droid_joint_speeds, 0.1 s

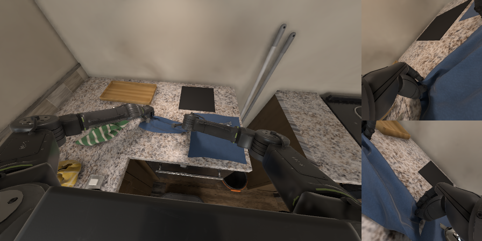R joints 54 16 -87 85 17 -70 80, 534 12 927, 3 0 -100, 100 3 3, 5, tips 12 31 105, 18 48 105, 4 48 106, -11 49 102, -24 50 92. L joints 60 51 -93 88 35 -30 52, 572 239 927, 8 -2 -100, -96 27 -8, 0, tips 14 -39 102, 17 -49 106, 2 -41 103, -10 -38 102, -23 -41 92. Torso joints 881. Base. Head 6 54. Camera 126 8 1542, 58 6 -81, 10 -100 0

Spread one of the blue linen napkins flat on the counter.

[0.02, -0.02, 0.01, -0.07, 0.03, 0.05, -0.04, 0.94, 0.000, 0.000, 0.000, 0.000, 0.000, 0.000, 0.000, 0.000, 0.000, 0.000, 0.000, 0.000, 0.000, 0.000, 0.000, 0.00, 0.00, 0.00, -0.01, 0.01, 0.00, 0.00, 1.00, 0.000, 0.000, 0.000, 0.000, 0.000, 0.000, 0.000, 0.000, 0.000, 0.000, 0.000, 0.000, 0.000, 0.000, 0.000, 0.000, 0.000, 0.000, 0.00, 0.00, 0.00]
